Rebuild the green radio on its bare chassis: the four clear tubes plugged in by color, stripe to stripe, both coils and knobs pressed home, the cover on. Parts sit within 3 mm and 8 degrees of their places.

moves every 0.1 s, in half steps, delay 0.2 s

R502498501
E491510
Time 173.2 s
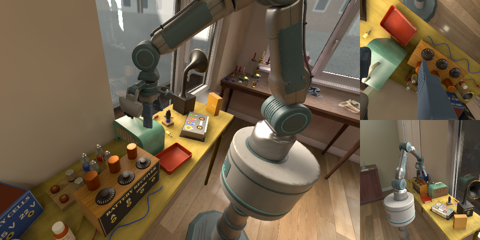C534 R479595373500600500472500404090e559479376

E472533
E450558
E439570
E449559
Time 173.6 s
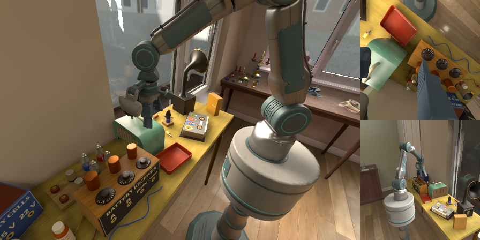C534 R478595373500600500472500404090e559479376

hold
hold
hold
hold
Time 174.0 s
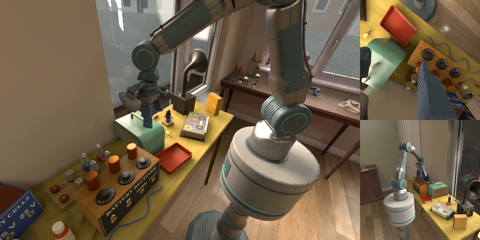C534 R478595373500600500472500404090e559479376

hold
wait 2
B501504500
B504514500
B508527500
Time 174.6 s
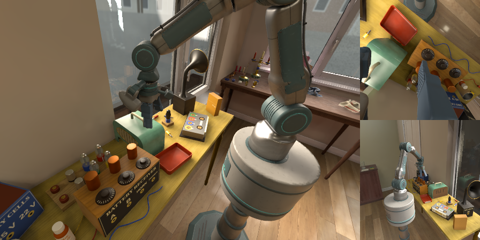C534 R478595373500600500472500404090e559479376

B511540500
B514551499
B516558499
B517561499
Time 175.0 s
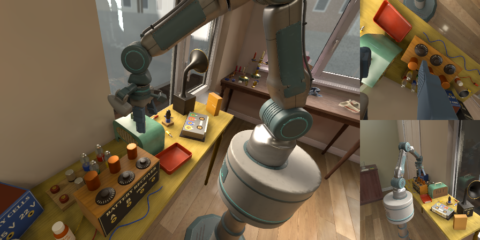C534 R472595363500600500472499404090e553480367

R504496501 B517561500
B516557500
B514550500
B511539500
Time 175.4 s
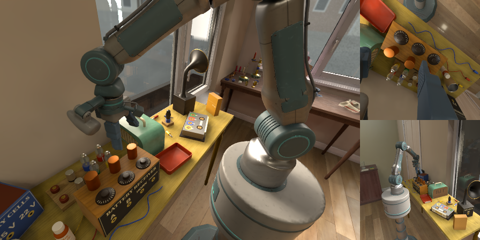C534 R458595341500600500471500404090e540479346

B507526500
B503512500
hold
hold
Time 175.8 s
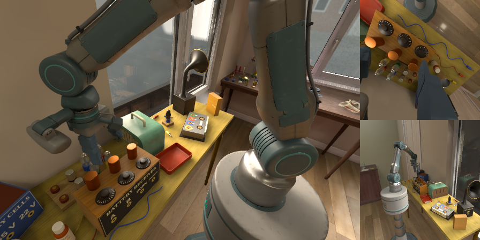C534 R450595327500600500472500404090e531479331

hold
hold
hold
hold
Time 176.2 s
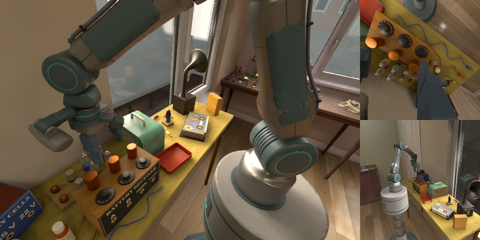C534 R450595328500600500471500404090e531479330

hold
R493480506501502502500
R481462512501506504500
R463446522502510506500
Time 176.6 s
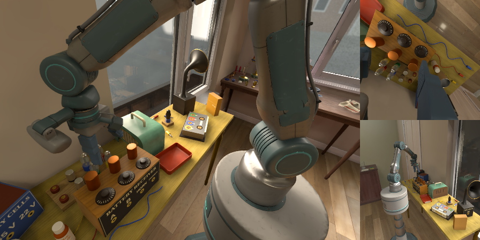C534 R450595328500600500471500404090e531479330

R447440531504512507500
R430442543505516509500
R418448549506518511500
R411456552506520510500
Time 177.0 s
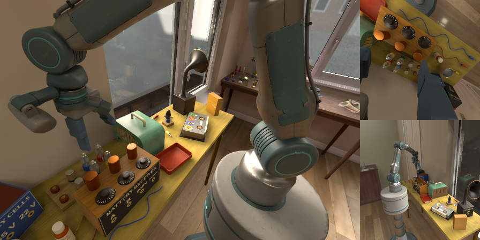C534 R440584333496600502464501407090e531479331

R411460556505520511500
R411462555506520513500
R413464554506520512500
R419468548506518510500
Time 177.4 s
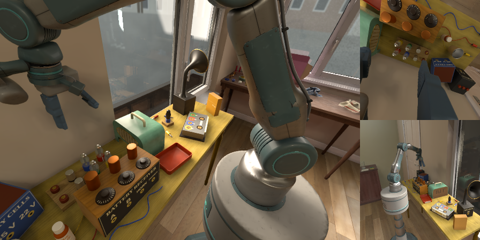C534 R421576343490599506451501413090e521485334

R430472543504514510500
R446478534503508508500
R461486525503504505500
R482492513
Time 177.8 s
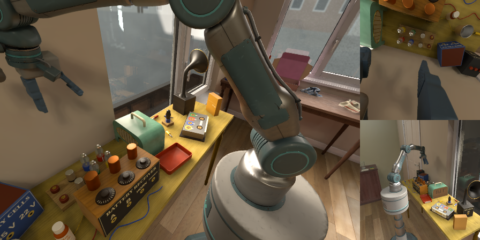C534 R405570353485598511441500419090e510493337

R495496504
R503496500
hold
hold
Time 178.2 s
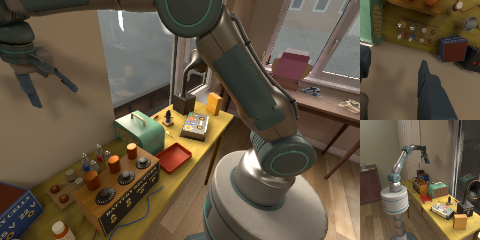C534 R401569355484598512441500420090e506497338

hold
R506496501
hold
hold
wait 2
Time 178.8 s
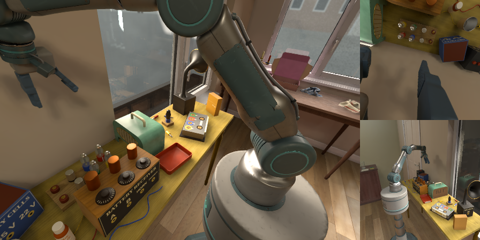C534 R401568355483598513441500419090e507496338

R503500500
R503506500e494516502
R503518500e494528502
R506530501e494540502
R504538502e494548502
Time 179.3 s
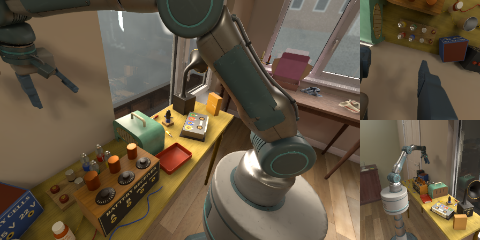C534 R401570355483598513441500419090e507497338

R503546500e494552502
R503552500e491552501
R504548499e493550500
R504542499e494550502
